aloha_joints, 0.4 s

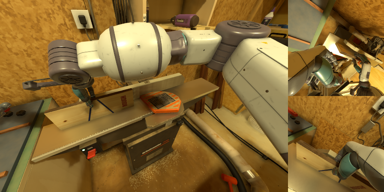R joints 135 9 -91 113 62 -80 83, 589 255 944, 0 0 -100, 90 44 0, 13, tips 21 41 152, 29 74 154, 6 74 154. L joints 83 111 -50 110 156 -84 88, 468 454 1072, 0 -100 0, -1 0 100, 50, tips 22 -23 153, 30 -93 155, 5 -93 154. Torso joints 301. Base. Head 0 40. Camera 257 0 1260, 77 0 -64, 0 -100 0
[1.455, 1.935, -0.880, 1.922, 2.721, -1.460, 1.536, 0.42, 0.022, -0.023, 0.153, 0.030, -0.093, 0.155, 0.005, -0.093, 0.154, 2.358, 0.158, -1.595, 1.981, 1.085, -1.393, 1.445, 0.11, 0.021, 0.041, 0.152, 0.029, 0.074, 0.154, 0.006, 0.074, 0.154, 0.301, 0.000, 0.000, 0.000, -0.001, 0.699]

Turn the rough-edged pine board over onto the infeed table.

[1.457, 1.938, -0.879, 1.923, 2.724, -1.461, 1.536, 0.42, 0.022, -0.023, 0.153, 0.030, -0.093, 0.154, 0.005, -0.093, 0.154, 2.391, 0.161, -1.581, 1.985, 1.121, -1.398, 1.445, 0.00, 0.026, 0.072, 0.140, 0.029, 0.052, 0.145, 0.007, 0.062, 0.149, 0.299, 0.000, 0.000, 0.001, -0.002, 0.699]
